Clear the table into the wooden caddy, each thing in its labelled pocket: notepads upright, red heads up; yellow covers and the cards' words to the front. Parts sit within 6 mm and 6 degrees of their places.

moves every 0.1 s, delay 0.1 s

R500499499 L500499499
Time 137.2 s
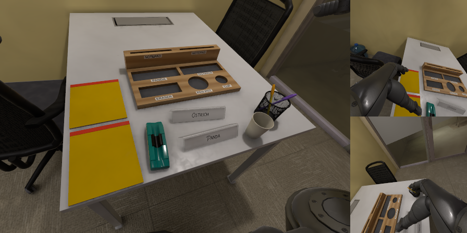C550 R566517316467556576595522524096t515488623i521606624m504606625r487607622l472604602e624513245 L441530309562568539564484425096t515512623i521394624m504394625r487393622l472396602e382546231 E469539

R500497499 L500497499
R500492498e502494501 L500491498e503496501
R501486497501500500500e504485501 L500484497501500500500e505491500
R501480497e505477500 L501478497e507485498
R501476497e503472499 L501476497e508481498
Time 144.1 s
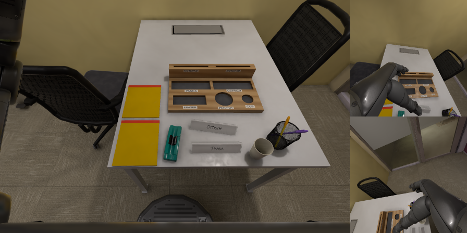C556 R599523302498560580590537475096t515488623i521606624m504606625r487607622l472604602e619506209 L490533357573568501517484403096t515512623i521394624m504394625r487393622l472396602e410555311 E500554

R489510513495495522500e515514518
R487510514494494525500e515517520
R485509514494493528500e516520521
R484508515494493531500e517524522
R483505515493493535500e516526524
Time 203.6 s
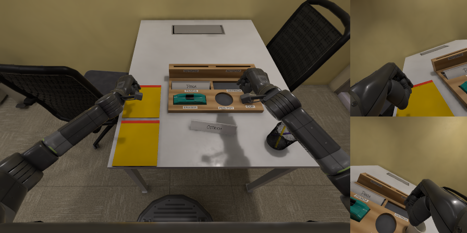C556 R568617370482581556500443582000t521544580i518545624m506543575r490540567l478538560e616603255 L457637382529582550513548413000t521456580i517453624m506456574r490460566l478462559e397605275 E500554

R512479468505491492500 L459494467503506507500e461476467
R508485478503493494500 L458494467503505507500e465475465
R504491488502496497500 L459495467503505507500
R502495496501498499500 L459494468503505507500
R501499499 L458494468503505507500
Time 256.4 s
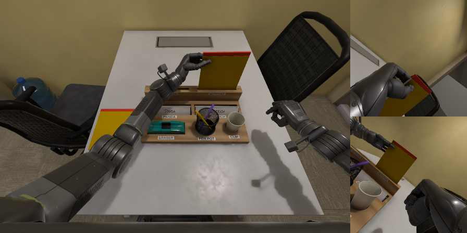C556 R594632344485582556479442579000t521544581i517548624m506543575r490540567l478538560e628587227 L534605388599487504506516401000t516460624i521444626m505446625r487448621l473449608e456609292 E500554

L500523499e508494505
L500519499m502517490e508493505
L499514499e507493505
L499509499e504495504
L499505499e503497503
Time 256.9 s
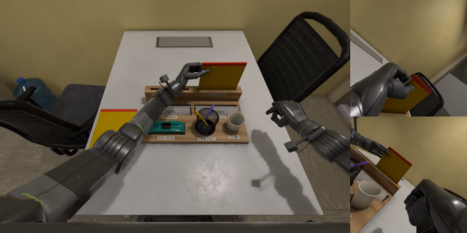C556 R593632344485582556479442579000t521544581i517548624m506543575r490540567l478538560e628587227 L534616388599488504506516401000t515460624i521444625m504447625r488448621l473449608e459607294 E500554

Le502498502
L499499500
hold
hold
L499499499t499469485i498520491m500513493r501502499
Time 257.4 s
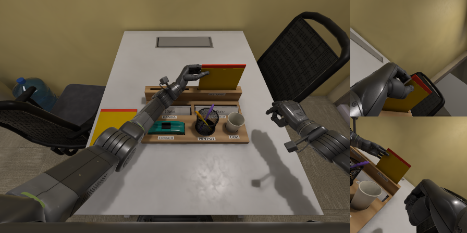C556 R593632344485582556479442579000t521544581i517548624m506543575r490540567l478538560e628587227 L534618388599488504506516401000t515460624i521444625m505447625r488448621l473449608e459605295 E500554

Lt499489496i499507497m500504498r500501500
Lt500501500i499499500m501499500r500499500l500499500
Li499499500m502498500r500498500l500498500
Lt500501499i500498500m501498500r500497500l500497500
Lt500501499i500498500m501498500r500497500l500497500
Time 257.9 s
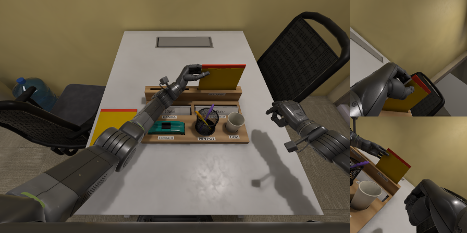C556 R593632344485582556479442579000t521544581i517548624m506543575r490540567l478538560e628587227 L534618388599488504506516401004t516463625i522443626m504445625r488447621l473448608e459605295 E500554

Lt500506499i499495499m500495500r500494500l499493500
Lt500511500i499490500m500489500r500490500l499491501
Lr500490500l499487501
Li500496500r500492500
Lm499498500l500493500
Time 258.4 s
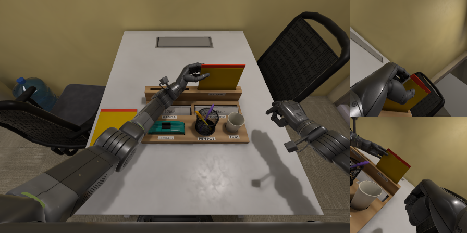C556 R593632344485582556479442579000t521544581i517548624m506543575r490540567l478538560e628587227 L534618388599488504506516401023t516472624i521433626m505435625r488437621l472437609e459605295 E500554

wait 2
Lt499500500
hold
L498498499
L495495500
L487487500e478508498
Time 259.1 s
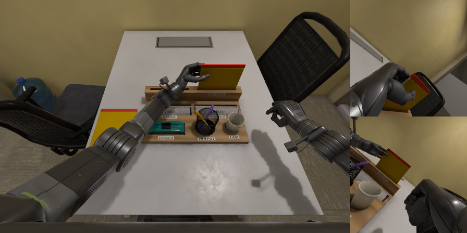C556 R593632344485582556479442579000t521544581i517548624m506543575r490540567l478538560e628587227 L534617388599488504506516401026t515474624i521433625m504433625r488432621l472430609e459606295 E500554

L481479499e468510497
L481480497e472509495
L485482497e483506495
L492490499
hold
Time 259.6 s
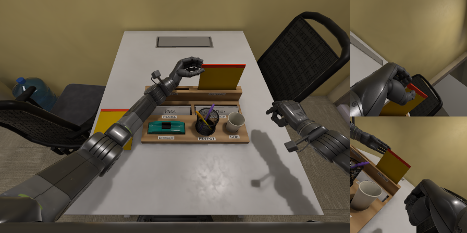C556 R594632344485582556479442579000t521544581i517548624m506543575r490540567l478538560e629587227 L527610387599488504506516401026t515474624i521433625m504433625r488432621l472430609e448610293 E500554

L499499500
hold
L498498499t500503500i500496500m500496500r500496500l500497500
L497495499t500509500i500491500m500491500r500491500l500491500
L495491499501501501500t500511500i500488500m500489500r500489500l500490500
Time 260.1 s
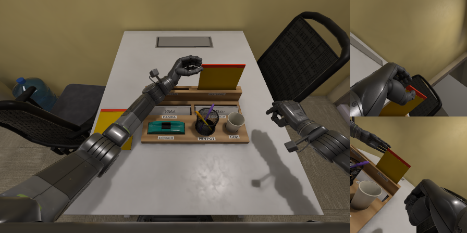C556 R594632344485582556479442579000t521544581i517548624m506543575r490540567l478538560e628587227 L526608388599488504506516401027t515475624i521432625m504432625r488431621l472429609e447610293 E500554

L490488499501502503500i500492500l500492500e488499501
L483489498502504505500
L475494496504507507500
L469499496505510510500
L465506495505512513500
